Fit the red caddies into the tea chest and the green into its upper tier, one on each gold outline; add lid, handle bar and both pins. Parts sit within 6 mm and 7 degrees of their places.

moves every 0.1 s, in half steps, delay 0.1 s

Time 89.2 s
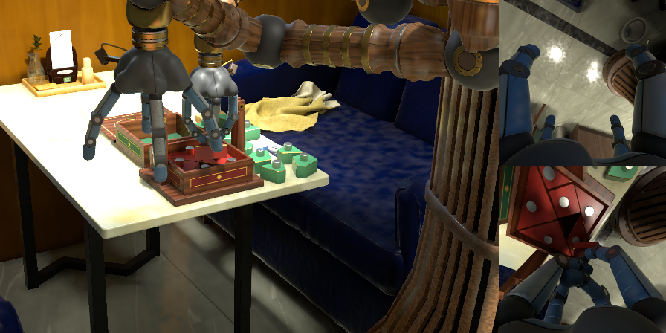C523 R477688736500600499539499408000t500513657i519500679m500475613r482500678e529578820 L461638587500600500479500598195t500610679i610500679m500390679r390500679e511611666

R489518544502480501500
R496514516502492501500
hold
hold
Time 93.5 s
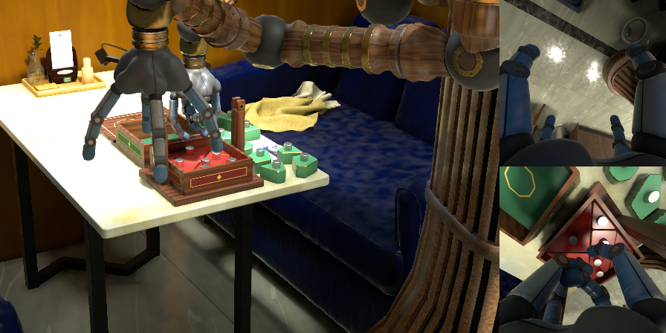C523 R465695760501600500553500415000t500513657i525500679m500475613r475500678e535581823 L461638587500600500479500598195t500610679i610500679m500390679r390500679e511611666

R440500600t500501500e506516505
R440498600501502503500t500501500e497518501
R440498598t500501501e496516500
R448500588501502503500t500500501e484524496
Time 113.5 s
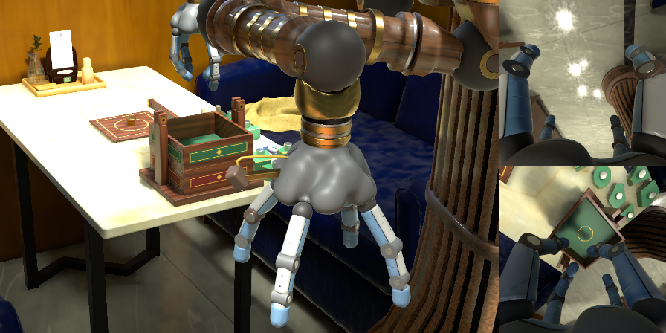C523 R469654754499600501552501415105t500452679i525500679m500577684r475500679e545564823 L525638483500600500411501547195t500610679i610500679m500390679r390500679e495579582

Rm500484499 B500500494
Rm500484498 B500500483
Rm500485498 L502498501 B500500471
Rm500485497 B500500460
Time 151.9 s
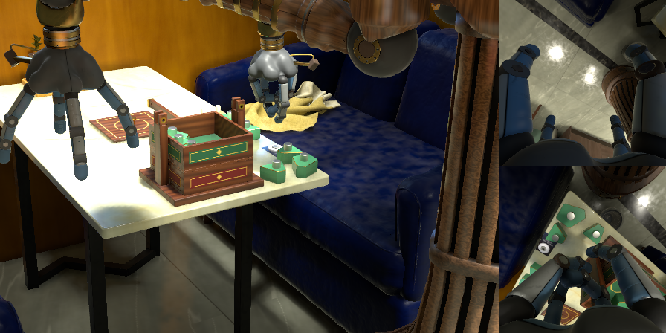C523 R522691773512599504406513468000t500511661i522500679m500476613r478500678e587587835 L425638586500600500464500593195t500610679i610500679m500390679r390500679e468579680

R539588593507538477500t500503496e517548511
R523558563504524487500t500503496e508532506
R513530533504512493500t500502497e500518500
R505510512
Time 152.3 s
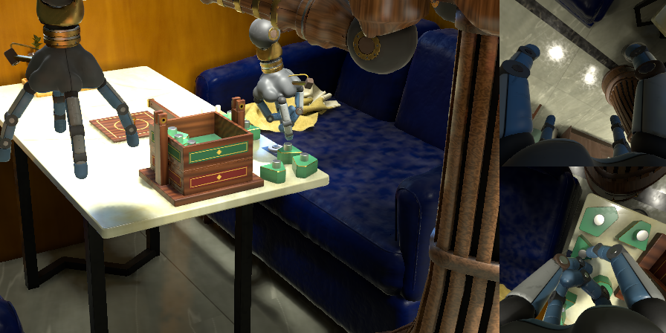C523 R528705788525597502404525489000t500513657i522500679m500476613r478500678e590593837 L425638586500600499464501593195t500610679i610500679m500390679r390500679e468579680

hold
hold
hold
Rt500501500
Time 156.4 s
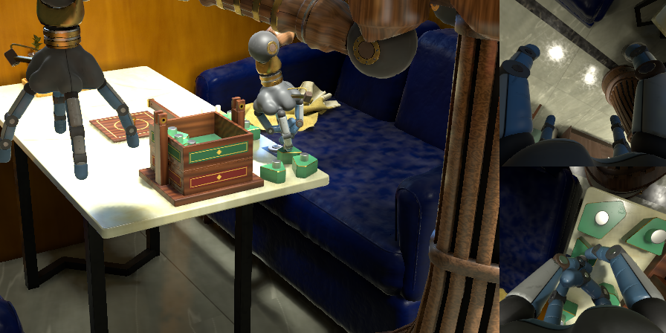C523 R528713788526597503404526490000t500511661i519500678m500475613r481500678e589599837 L425638586500600499464501593195t500610679i610500679m500390679r390500679e468579680

Rt500503496
Rt500503496
Rt500502497
Ri489500495
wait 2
R500492500
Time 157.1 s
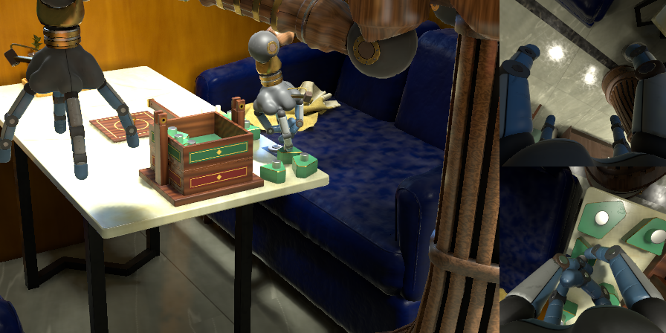C523 R528713788526597503404526490000t500513657i518500678m500475613r481500678e589599837 L425638586500600499464501593195t500610679i610500679m500390679r390500679e468579680

R501480498
R501450494500502500500e500466500
R498422486500508500500e497454496
R492400458500524500500e492452494
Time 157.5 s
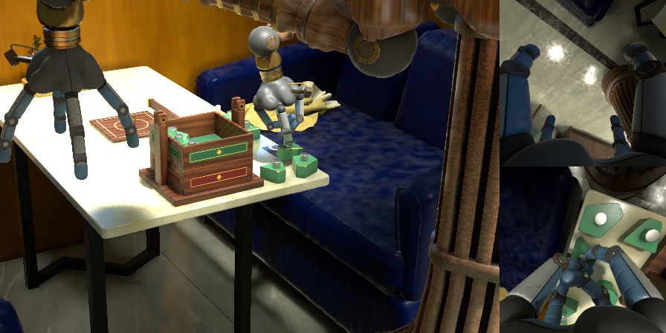C523 R528705787525597502404526491000t500513656i518500678m500475613r481500678e590592837 L425637586500600499464501593195t500610679i610500679m500390679r390500679e468579680

R484388429501540498500e482452491
R470382412501556498500e462446481
R458388399498568499500e454452475
R447402400498572499500e451460473
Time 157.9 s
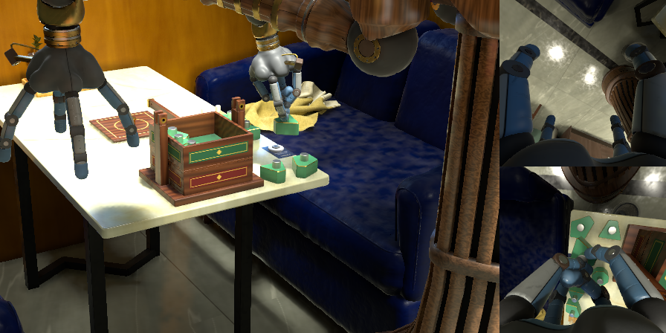C523 R524684773525597496405525519000t500513657i518500678m500475613r481500678e586583835 L425638586500600499464501593195t500610679i610500679m500390679r390500679e468579680

R438424409498572499500e445468471
R428454420496572498500e444484472
R419478429497574501500e440494468
R408494439497574501500e442500469
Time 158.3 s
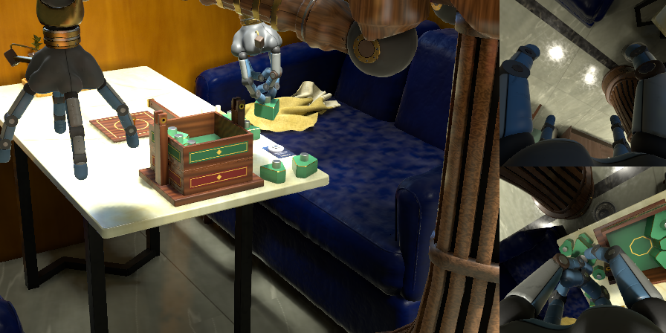C523 R507667751518597482434525571000t500513657i518500678m500475613r481500678e571573826 L425638586500600499464501593195t500610679i610500679m500390679r390500679e468579680

R401502449497572501500e439502465
R402518463499564502500
R415530473499554502500
R443534485498536504500
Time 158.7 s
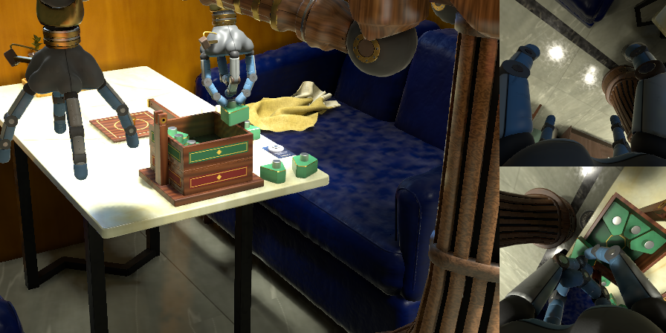C523 R485669741508597475477526594000t500513656i518500678m500475613r481500678e559575819 L425638586500600499464501593195t500610679i610500679m500390679r390500679e468579680

R471526495500518504500
R491514500501508503500
hold
hold
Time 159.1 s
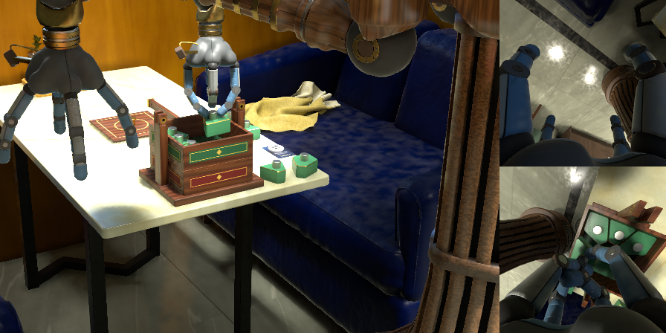C523 R479674739504597475489526596000t500513656i518500678m500475613r481500678e556577818 L425638586500600500464501593195t500610679i610500679m500390679r390500679e468579680

R502500501499500502500
hold
R504502502496504503500
R504508500496506504500
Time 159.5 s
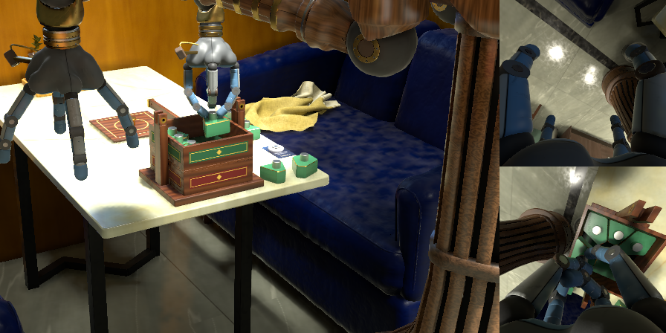C523 R478674739503597474490526596000t500512657i518500678m500475613r481500678e557577819 L425638586500600500464500593195t500610679i610500679m500390679r390500679e468579680

R504522500e504514506
R503536499499500502500e492520498
R502544501e488526496
R502546501
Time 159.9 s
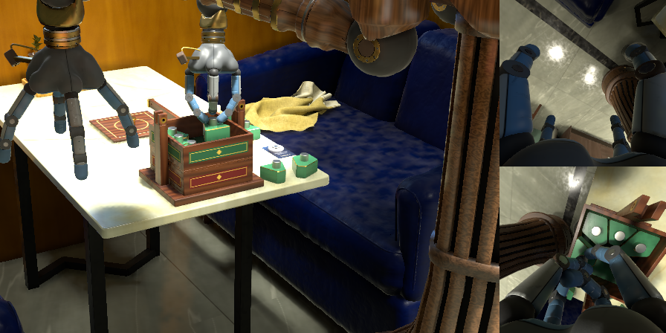C523 R479681739501596472491528596000t500513657i518500678m500475613r481500678e557581819 L425638586500600500464500593195t500610679i610500679m500390679r390500679e468579680

R502544496
R502536492
R502524492
R501514494
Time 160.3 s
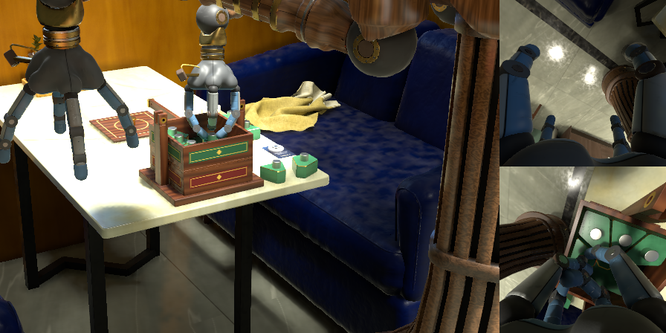C523 R478689738501596472491528596000t500513656i518500678m500475613r481500678e555586819 L425638586500600500464500593195t500610679i610500679m500390679r390500679e468579680

hold
hold
hold
hold
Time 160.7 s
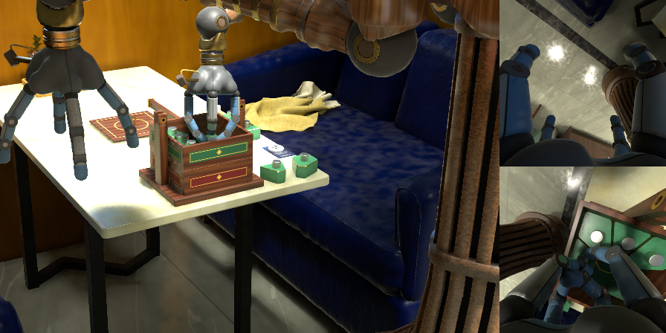C523 R478691738501596472491528596000t500513656i518500678m500475613r481500678e555587818 L425638586500600500464500593195t500610679i610500679m500390679r390500679e468579680

hold
hold
R504498502
hold
hold
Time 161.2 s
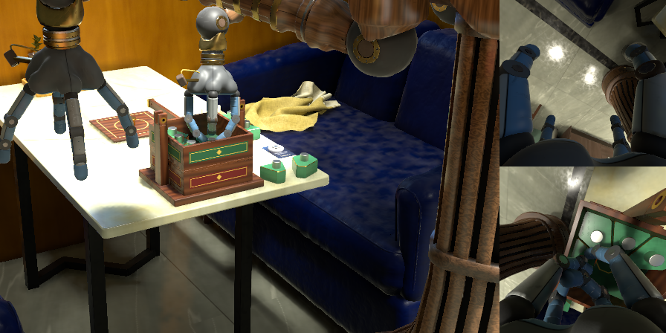C523 R478691738501596472491528596000t500512657i518500678m500475613r481500678e555587819 L425638586500600500464500593195t500610679i610500679m500390679r390500679e468579680

hold
Ri507500500r493500500
hold
hold
Rt500501500i505500500r496500500
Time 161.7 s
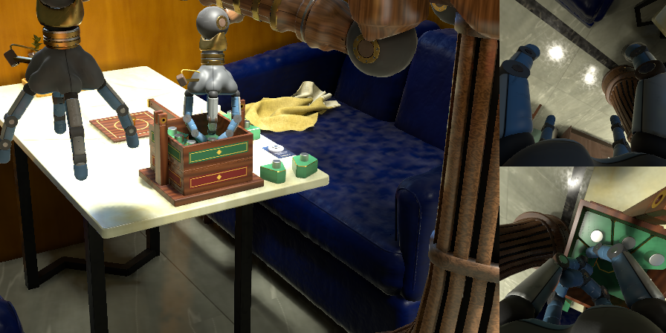C523 R478691738501596472491528596000t500513656i523500678m500475613r476500678e555587819 L425638586500600500464500593195t500610679i610500679m500390679r390500679e468579680

Ri501500501r499500501
Rt500501501r501500501
Rt500500501
Rt500500502
Rt500500502
Rt500501500
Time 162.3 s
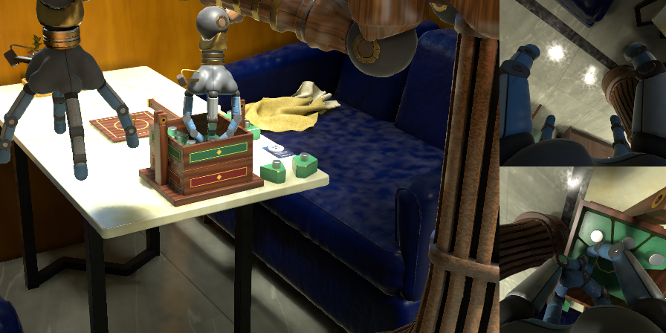C523 R478691738501596472491528596000t500512659i525500679m500475613r475500679e555587819 L425638586500600500464500593195t500610679i610500679m500390679r390500679e468579680

Rt500503496
Rt500503497
Rt500503497
R503490499t500502497
R504480500
R517460506504500500500e510468503
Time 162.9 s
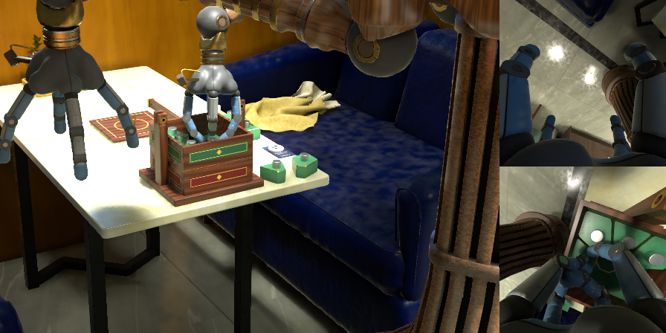C523 R478691738501596472491528596000t500512659i525500679m500476613r475500679e555586819 L425638586500600500464500593195t500610679i610500679m500390679r390500679e468579680

R535444515509500500500e521446506
R563450527515500501500e532432507
R588466535521498502500e544428511
R602484542524498501500t500501500e548446515
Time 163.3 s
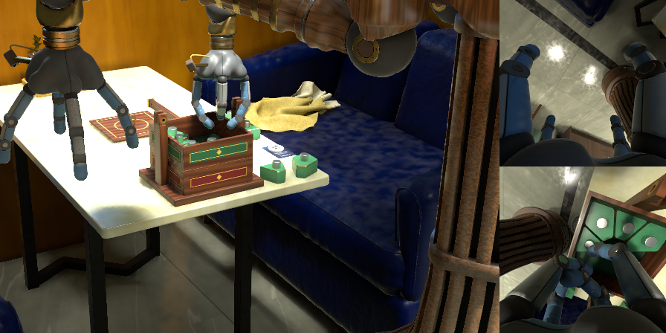C523 R486681741500598479491521597000t500513657i525500679m500475613r475500679e560574820 L425638586500600500464500593195t500610679i610500679m500390679r390500679e468579680

R608500544527498500500t500501501e546476520
R606522543527498500500e536490518
R594546540525498499500t500500501e522528522
R571570528519500498500t500500502e502558519
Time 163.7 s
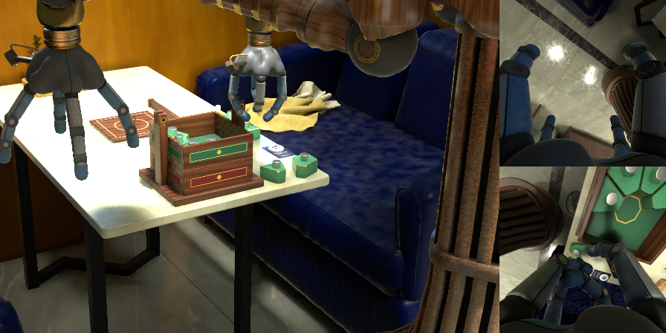C523 R512682753498600501489499599000t500513659i525500679m500475613r475500679e573568825 L425638586500600500464500593195t500610679i610500679m500390679r390500679e468579680

R543588517512500499500t500501500e484562510
R521588506t500503496e473560500
R509574500t500503497
R504546500t500503497
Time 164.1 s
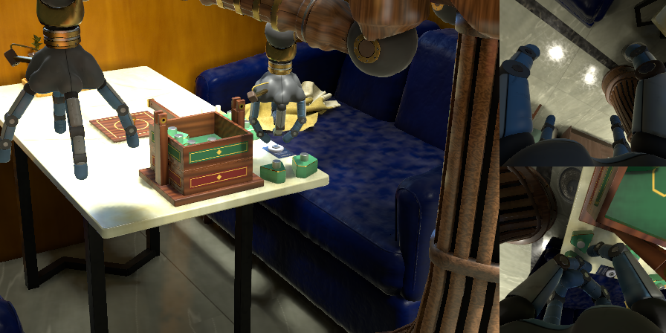C523 R520699756499600508489492599000t500511661i525500679m500476613r475500679e570578827 L425638586500600499464501593195t500610679i610500679m500390679r390500679e468579680

R503522499t500502497
hold
R503500499
hold
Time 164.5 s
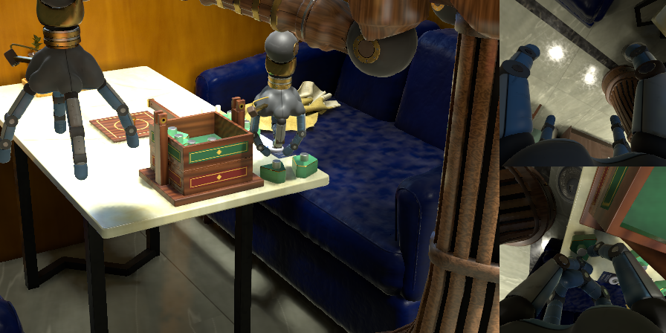C523 R520706756499600508489492599000t500513658i525500679m500475613r475500679e568584827 L425638586500600500464500593195t500610679i610500679m500390679r390500679e468579680

hold
R502506501
R503512499t500501500
R503524499502500501500t500501501
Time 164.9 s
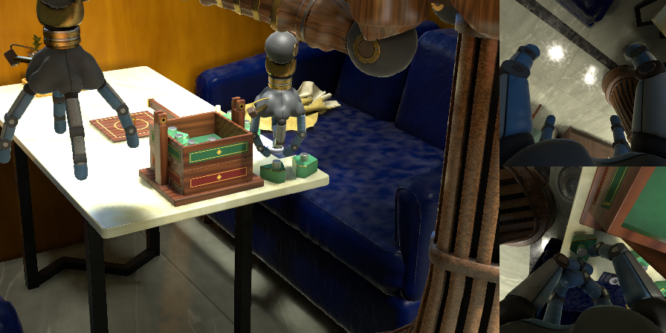C523 R520707756499600508489492599000t500513657i525500679m500475613r475500679e569584827 L425638586500600500464500593195t500610679i610500679m500390679r390500679e468579680

R500532500e487526496
R500528500t500500501e490520497
R503516499t500500501e493512496
R503506499t500501500
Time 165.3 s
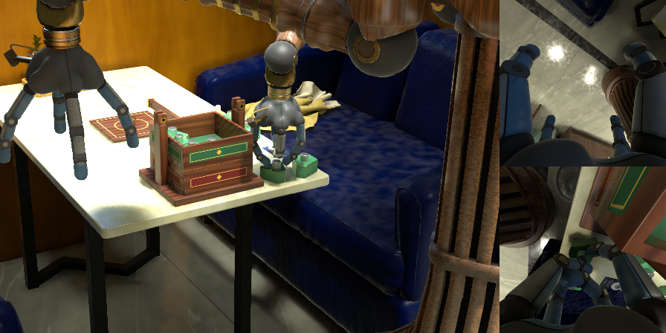C523 R520713756499600509489491599000t500512660i525500679m500475613r475500679e566589826 L425638586500600500464501593195t500610679i610500679m500390679r390500679e468579680

Rt500503496
Rt500503496
Rt500503496
Rt500502497i493500500r507500500
Ri490500497r510500497
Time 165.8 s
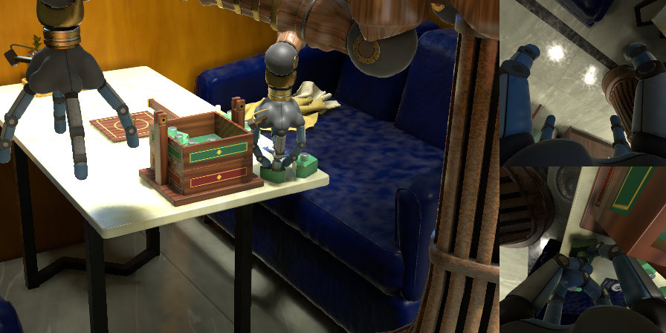C523 R520713756499600509489491599000t500513657i524500679m500475613r476500679e566589826 L425638586500600500464500593195t500610679i610500679m500390679r390500679e468579680

Ri489500496r511500496
Ri488500494r513500494
Rt500501500i487500493r514500493
hold
Ri486500493
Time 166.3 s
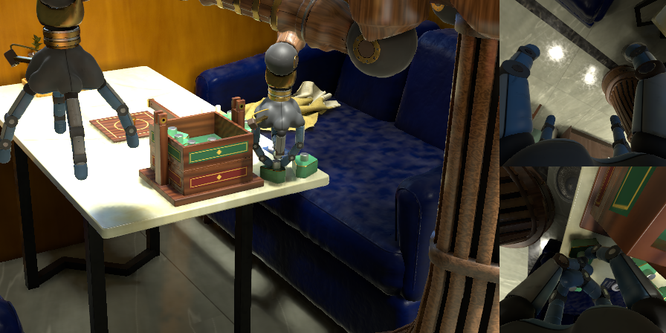C523 R520713756499600509489491599000t500513657i519500678m500475613r482500678e566589826 L425638586500600500464500593195t500610679i610500679m500390679r390500679e468579680

Rt500501501
Rt500500501
Rt500500502
hold
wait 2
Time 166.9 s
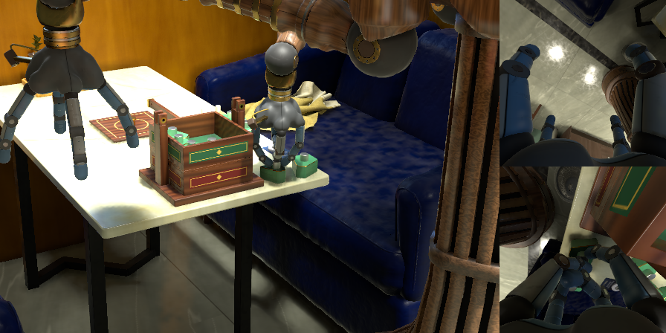C523 R520713756499600509489491599000t500511661i519500678m500476613r482500678e566589826 L425638586500600500464500593195t500610679i610500679m500390679r390500679e468579680

R503492499
R503480499
R503454499
R503428499e515448501
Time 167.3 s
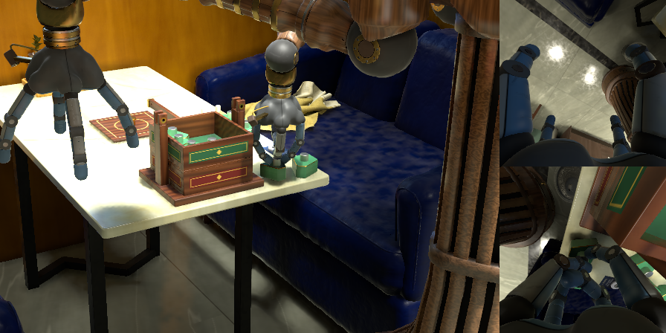C523 R520708756498600509489491599000t500511661i519500678m500476613r482500678e568586827 L425638586500600500464501593195t500610679i610500679m500390679r390500679e468579680

R502408501e518428495
R502394501e525424495
R500388500e531426495
R498388499e536462504
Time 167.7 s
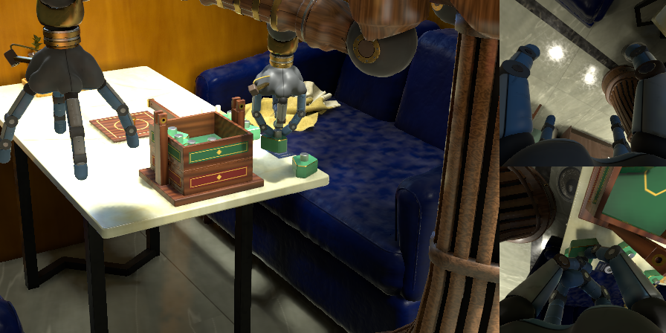C523 R520689756498600509489491599000t500512661i519500678m500476613r482500678e572573826 L425638586500600500464500593195t500610679i610500679m500390679r390500679e468579680

R483388503e532476507
R464392505e516492504
R431398508e488506496
R403410512
